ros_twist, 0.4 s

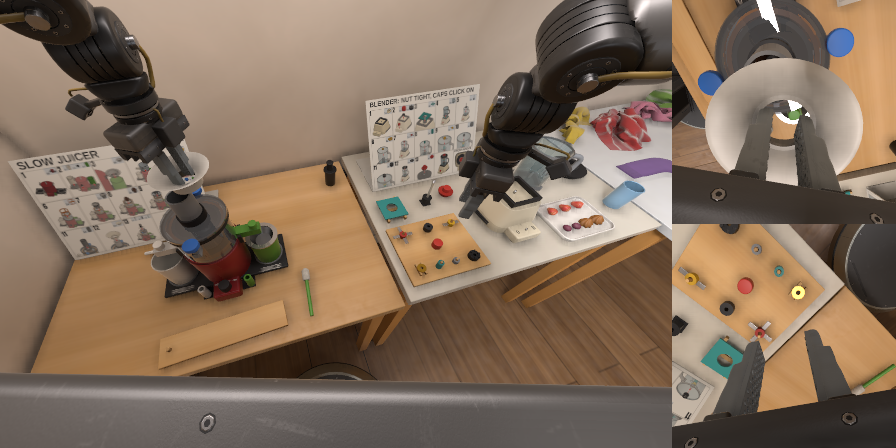R 460 -259 292, 0 0 -100, -96 29 0, 35. L 476 306 350, 0 -1 -100, 98 -22 0, 20. Base. Head 1 53. Camera 124 2 669, 60 1 -80, 2 -100 0

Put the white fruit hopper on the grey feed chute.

right_twist: {linear: {x: 0.000, y: 0.000, z: 0.000}, angular: {x: 0.00, y: 0.00, z: 0.00}}
right_gripper: {position: 0.035}
left_twist: {linear: {x: -0.027, y: 0.052, z: -0.023}, angular: {x: 0.00, y: 0.00, z: 0.00}}
left_gripper: {position: 0.023}
cmd_vel: {linear: {x: 0.000, y: 0.000}, angular: {z: 0.000}}
head: {pan: 0.00, tilt: 0.00}
